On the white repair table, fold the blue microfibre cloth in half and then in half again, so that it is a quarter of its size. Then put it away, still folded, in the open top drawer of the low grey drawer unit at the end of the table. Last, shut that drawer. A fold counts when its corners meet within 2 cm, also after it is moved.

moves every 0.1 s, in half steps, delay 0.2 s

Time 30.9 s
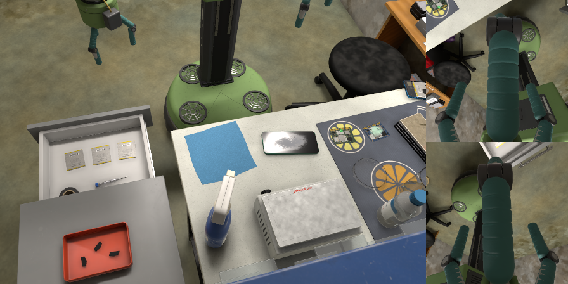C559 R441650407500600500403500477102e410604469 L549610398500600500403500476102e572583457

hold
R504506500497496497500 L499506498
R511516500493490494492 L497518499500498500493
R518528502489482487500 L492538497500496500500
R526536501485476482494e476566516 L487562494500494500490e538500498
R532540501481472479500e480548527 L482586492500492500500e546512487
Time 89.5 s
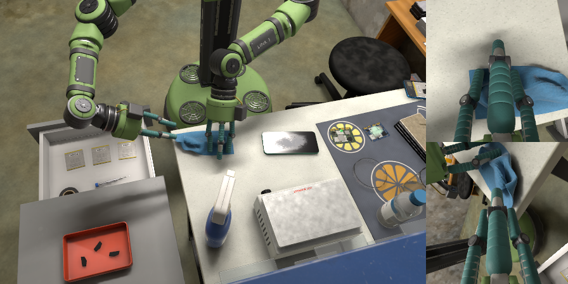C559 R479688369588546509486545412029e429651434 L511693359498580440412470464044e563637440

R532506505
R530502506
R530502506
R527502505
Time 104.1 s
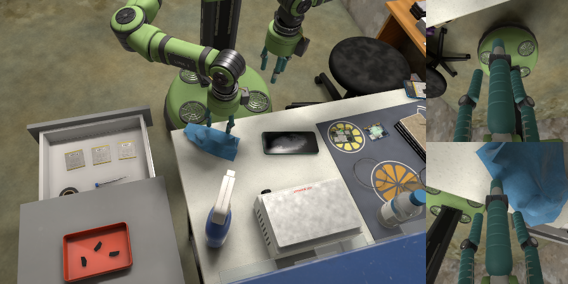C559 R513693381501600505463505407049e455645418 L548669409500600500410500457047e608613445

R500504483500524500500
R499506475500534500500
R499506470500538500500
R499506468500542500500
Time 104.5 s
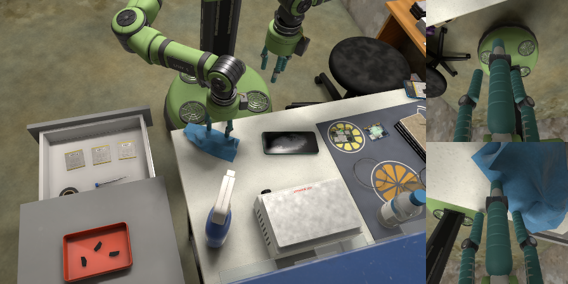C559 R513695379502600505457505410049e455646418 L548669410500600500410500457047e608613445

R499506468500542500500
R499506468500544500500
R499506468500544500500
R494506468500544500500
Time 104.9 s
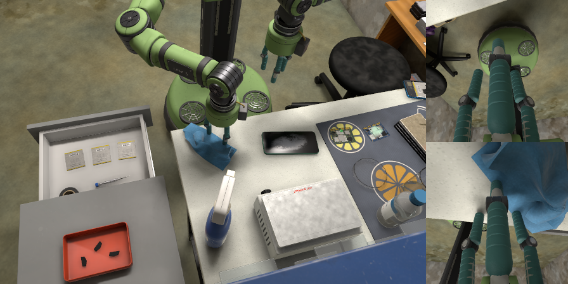C559 R513696374504600504436505423049e458646417 L548669410500600500410500457047e608613445

R492506469500542500500
R485504467500542500500
R479504463500542500500
R470504460500542500500
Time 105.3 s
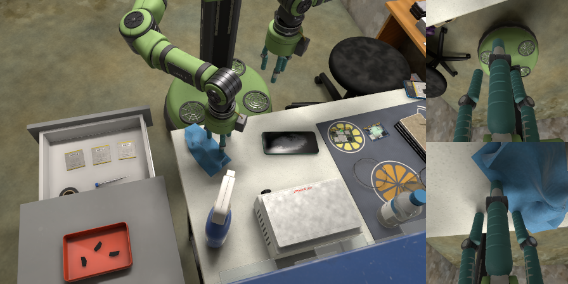C559 R512696369504600503420505440049e460646416 L548669409500600500410500457047e608613445

R465504460500542500500
R461506464500542500500
R457506467500538500500
R453504471500526500500
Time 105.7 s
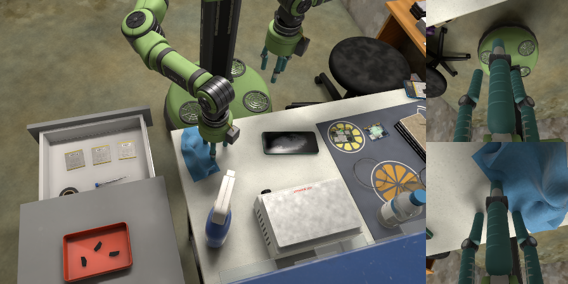C559 R508696362505600501406505466049e462646416 L548669409500600500410500457047e608613445

R448504475e484490502
R443504479
R442504483
R451504489
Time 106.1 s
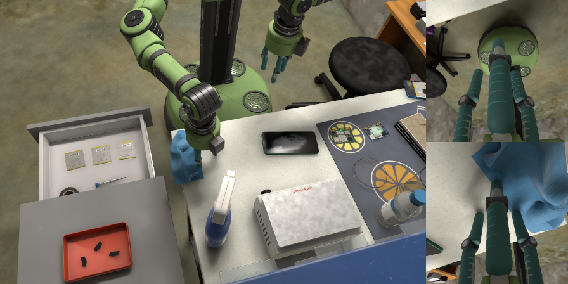C559 R500696357505600501402505483049e461645416 L548669409500600500410500457047e608613445

R460504490
R476504494
hold
R496504500
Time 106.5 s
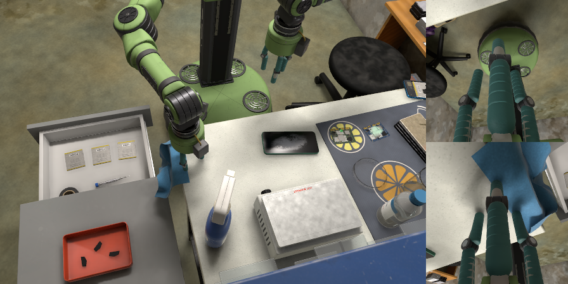C559 R491696355505600500402505483049e457644417 L548669409500600500410500457047e608613445

hold
hold
hold
hold
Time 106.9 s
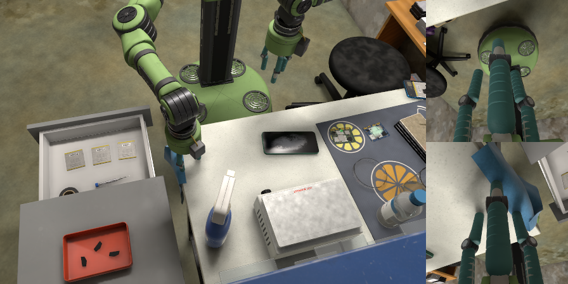C559 R490696354505600500402505483049e457643417 L548669409500600500410500457047e608613445

hold
hold
hold
hold
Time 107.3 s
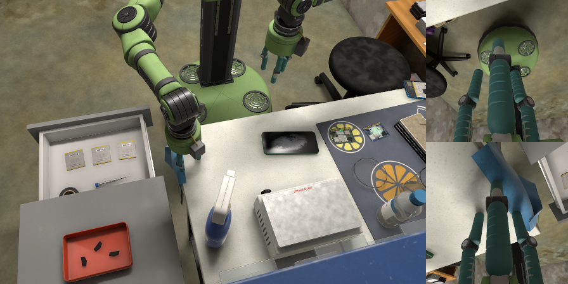C559 R490696354505600500402505483049e457643417 L548669409500600500410500457047e608613445

hold
hold
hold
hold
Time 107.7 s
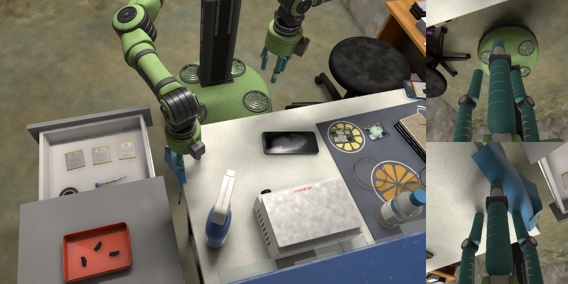C559 R490696354505600500402505483049e457643417 L548669409500600500410500457047e608613445

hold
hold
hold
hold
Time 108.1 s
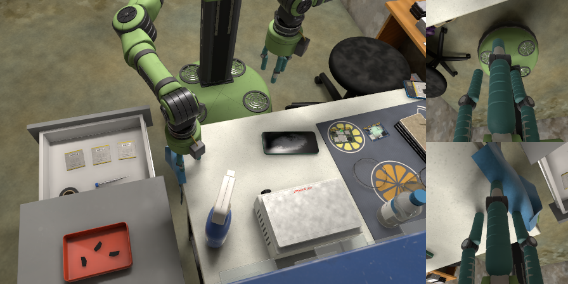C559 R490696354505600500402505483049e457643417 L548669409500600500410500457047e608613445

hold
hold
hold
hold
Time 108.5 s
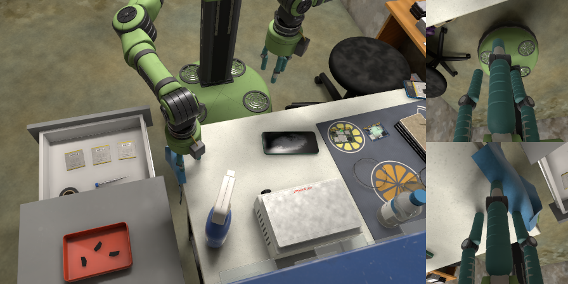C559 R490696354505600500402505483049e457643417 L548669409500600500410500457047e608613445

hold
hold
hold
R508504503
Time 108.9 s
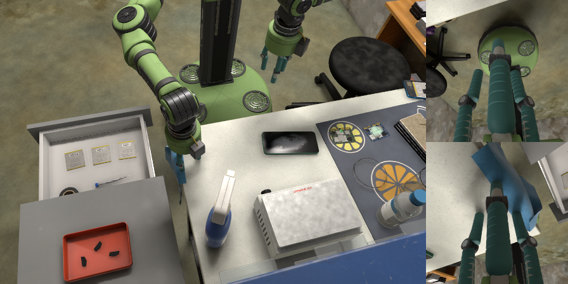C559 R490696354505600500402505483049e457643417 L548669409500600500410500457047e608613445

R519504506
R531504508
R538504509
R547504512
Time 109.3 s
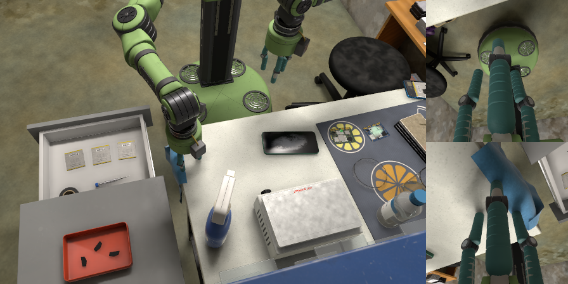C559 R490696355505600500402505483049e457644417 L548669409500600500410500457047e608613445

R555504515
R565504518
R569504519
R571504518
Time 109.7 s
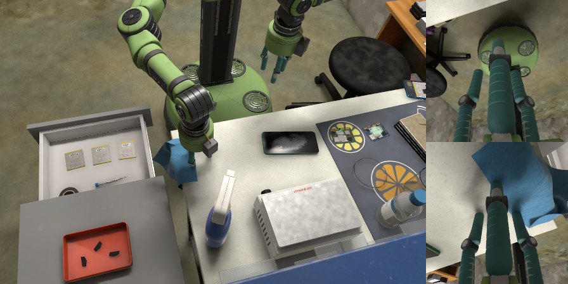C559 R498696356505600500402505483049e460644416 L548669409500600500410500457047e608613445

R571504518
R571504518e538498494
R572506520
R571506518
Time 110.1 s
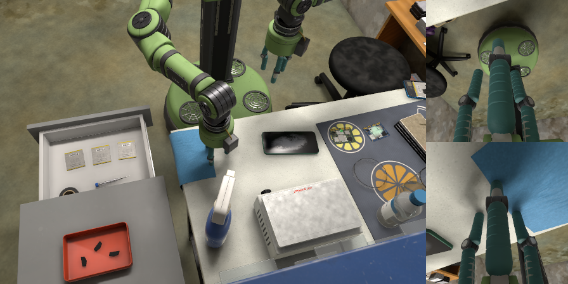C559 R510696359505600500402505483049e466645415 L548669409500600500410500457047e608613445

R569504519
R560504516
R547506512
R528506506
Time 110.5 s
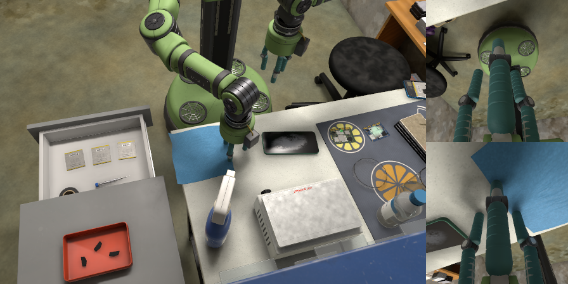C559 R523696362505600500402505483049e474645414 L548669409500600500410500457047e608613445

R514504503
hold
hold
R503492501
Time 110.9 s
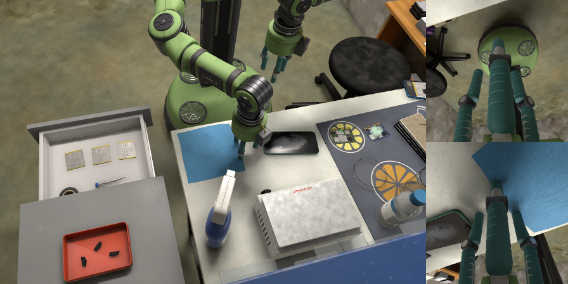C559 R529696364505600500401505483049e478645414 L548669409500600500410500457047e608613445

R501478502
R490464502500492500500
R477458500500484500500
R458466503501472502500
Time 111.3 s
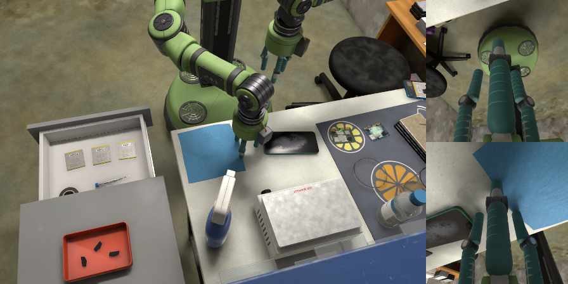C559 R529693364505600501402505483049e478644414 L548669409500600500410500457047e608613445

R446476504501462502500 L497500499
R438484505499458503500 L495502491
R437484503498456501500 L487506482
R435486503499456503500 L475512462
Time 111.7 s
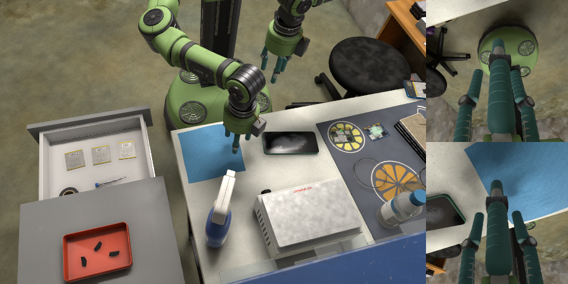C559 R521688365504600501406504465049e473642414 L548669409500600500410500457047e608613445

R435486503501456502500e449486507 L462518444501500497500
R435486503501456502500 L455522433
R435484503501456502497 L453522432
R436484505499456503500 L463518448
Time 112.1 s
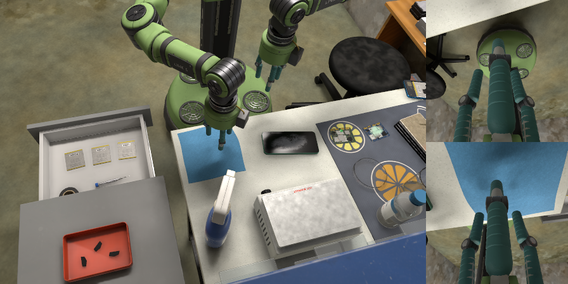C559 R510685365502600501420502440049e463641415 L543672402501600501410501457047e601614443

R438484505499456503500 L476512464
R438484505499456503500 L489504483
R437484503499456503500 L497502493
R437484503499456503500
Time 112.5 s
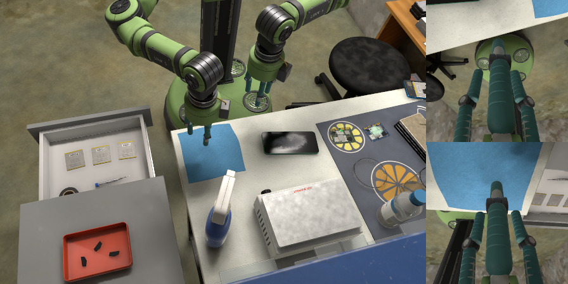C559 R498682366501600501440501420046e453639417 L537675393501600501410502457047e588618440

R437486503499458503500
R446488504499464503500 L500500500
R458490503501472502500
R477494502501482502500
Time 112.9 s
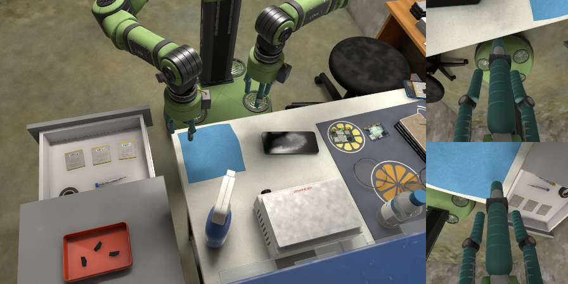C559 R488679367499600500461499408046e445637420 L536675393501600501410501457047e587618439

hold
hold
hold
R502508493
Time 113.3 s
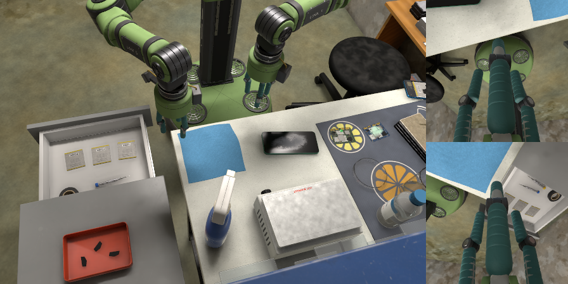C559 R482678367498600500474499404046e442637422 L536675393501600500410501457047e587618439

R503516486
R508534471 L499504496
R512546457 L497510493
R513556450 L495514491
R511558451 L496514489
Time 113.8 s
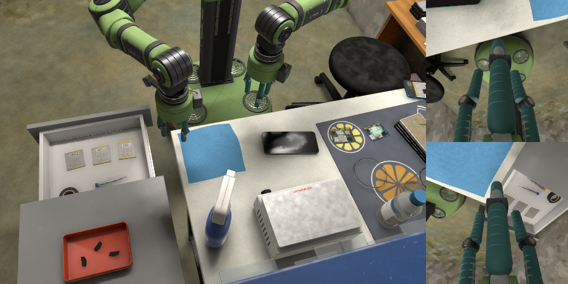C559 R483681365498600500473499404046e444637421 L536675392501600500410501457047e587618439

R508554465 L496514489
R506546481 L496514491
R502534493 L495514491
R502524499498498501500 L495514491
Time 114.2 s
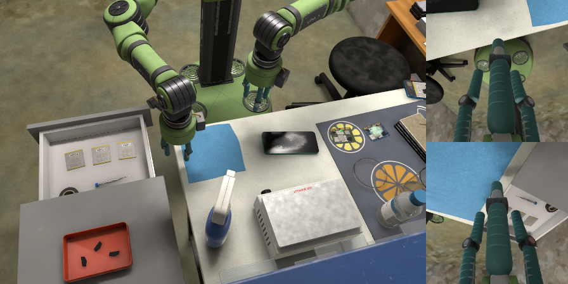C559 R485691357498600500473500404046e453641418 L536677390501600500410501457047e585620439

R505514507500496500500 L495514491
R511506513500492500500 L496514491
R519506521500486500500 L496514491
R524506525500482500500e490500502 L496514489
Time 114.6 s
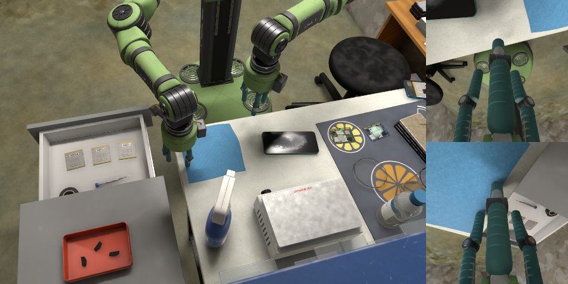C559 R485696356498600499474499403046e453643418 L535680389501600500410501457047e583622439

R526506529502482499500 L494516489
R526506529502482499500 L496516489
R523506526500484500500 L496514491
R519506521501486502500 L496512491
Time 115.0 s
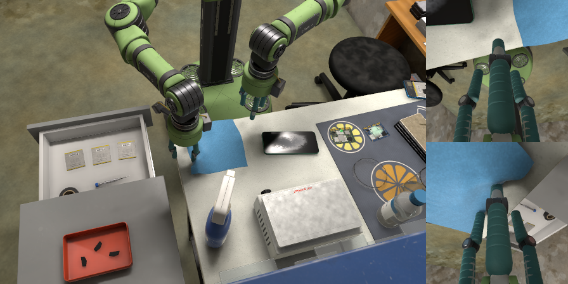C559 R489696360499600499484499401046e452643418 L534682387501600500410501457047e580624438

R511506513
hold
hold
hold
